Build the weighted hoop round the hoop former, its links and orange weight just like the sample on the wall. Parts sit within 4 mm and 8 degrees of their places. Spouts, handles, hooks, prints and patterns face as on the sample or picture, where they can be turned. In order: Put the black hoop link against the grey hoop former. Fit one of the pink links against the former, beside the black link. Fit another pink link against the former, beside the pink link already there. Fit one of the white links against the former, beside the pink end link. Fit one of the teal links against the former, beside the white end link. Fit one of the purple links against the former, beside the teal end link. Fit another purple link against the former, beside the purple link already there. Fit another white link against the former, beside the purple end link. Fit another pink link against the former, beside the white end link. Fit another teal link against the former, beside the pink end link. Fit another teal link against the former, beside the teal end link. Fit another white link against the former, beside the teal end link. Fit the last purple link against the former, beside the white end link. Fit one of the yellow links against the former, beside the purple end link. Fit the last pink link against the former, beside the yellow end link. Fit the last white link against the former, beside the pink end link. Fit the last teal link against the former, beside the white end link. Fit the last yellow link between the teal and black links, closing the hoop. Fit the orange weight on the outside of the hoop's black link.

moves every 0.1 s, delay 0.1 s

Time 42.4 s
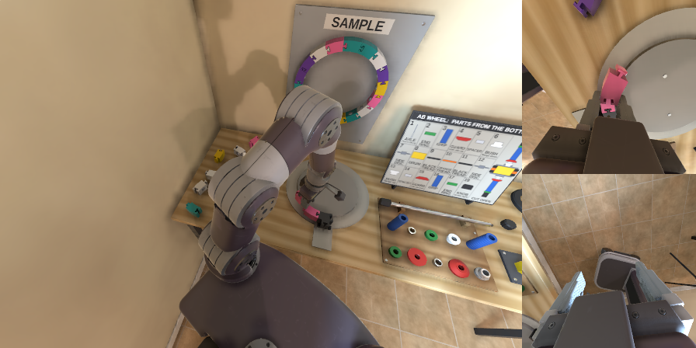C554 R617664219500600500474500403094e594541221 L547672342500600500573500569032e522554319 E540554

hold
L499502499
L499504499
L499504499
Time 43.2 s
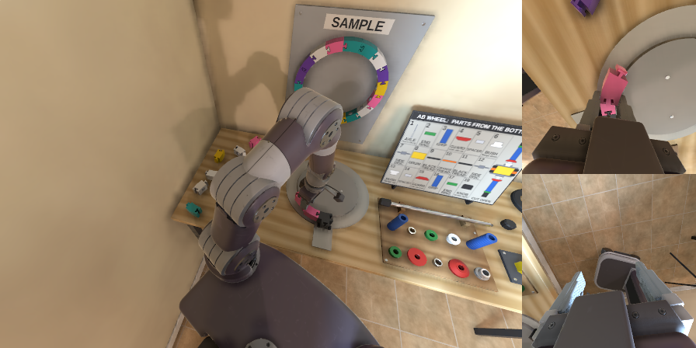C554 R617664219500600500474500403094e594541221 L547674342500600500573500568032e524556321 E540554

hold
hold
L500501500501501500500
L501504499
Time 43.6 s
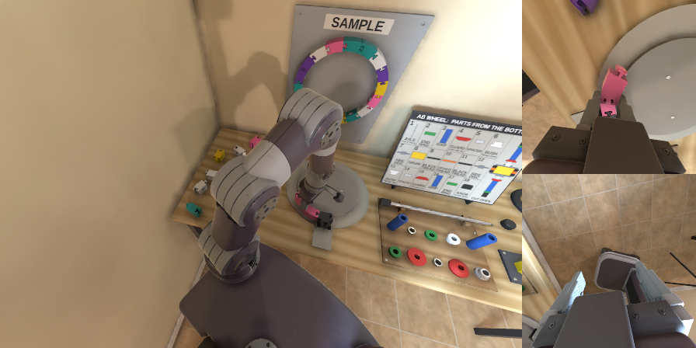C554 R617664219500600500474500403094e594541221 L547675342500600500573500568032e524556321 E540554

L501510499
L500514499
L500512500
hold
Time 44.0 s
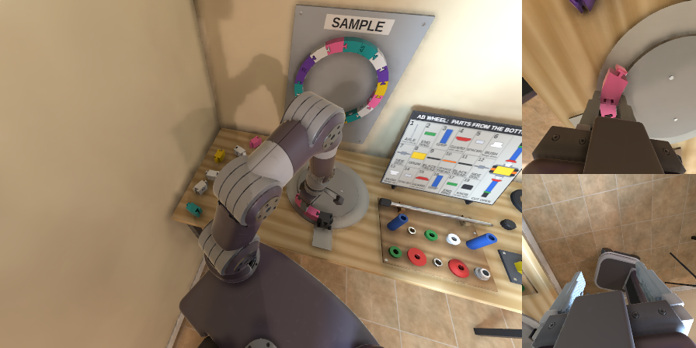C554 R617664219500600500474500403094e595541221 L548678342499600501573500568032e526559322 E540554

hold
hold
L500500500
hold
hold
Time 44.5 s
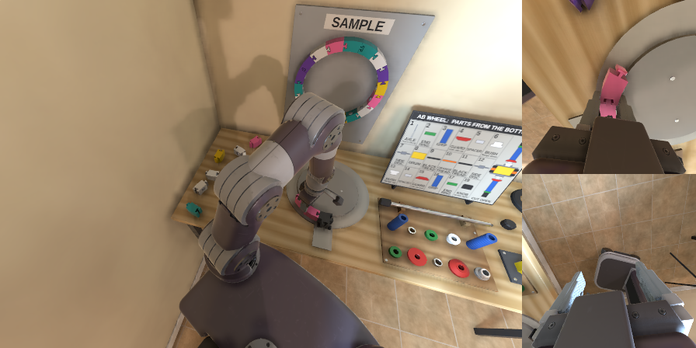C554 R617664219500600500474500403094e594541221 L548678342500600501573500568032e526559322 E540554

hold
L499499500
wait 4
L499499500500500500515
hold
hold
